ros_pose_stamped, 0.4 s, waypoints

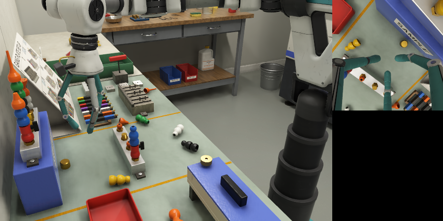R 664 -202 133, 13 -1 -99, 9 -100 2, 35, tips 0 -24 199, 21 12 199, -21 12 200. Base. Camera 796 452 510, -44 -77 -47, -87 50 -1
pose: {position: {x: 0.6645, y: -0.2022, z: 0.1332}, orientation: {x: 0.997, y: 0.048, z: 0.062, w: 0.006}}
gripper: {position: 0.0355}
thumb: {thumb_x: 0.0000, thumb_y: -0.0239, thumb_z: 0.1991}
index: {index_x: 0.0212, index_y: 0.0124, index_z: 0.1994}
middle: {middle_x: -0.0208, middle_y: 0.0119, middle_z: 0.1996}
base: {forward: 0.0000, left: 0.0000, turn_left: 0.000}

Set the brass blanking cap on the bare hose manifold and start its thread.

pose: {position: {x: 0.7000, y: -0.2276, z: 0.1128}, orientation: {x: 0.875, y: 0.476, z: 0.077, w: 0.054}}
gripper: {position: 0.0358}
thumb: {thumb_x: 0.0000, thumb_y: -0.0241, thumb_z: 0.1991}
index: {index_x: 0.0214, index_y: 0.0120, index_z: 0.1988}
middle: {middle_x: -0.0212, middle_y: 0.0124, middle_z: 0.1991}
base: {forward: 0.0000, left: 0.0005, turn_left: 0.000}
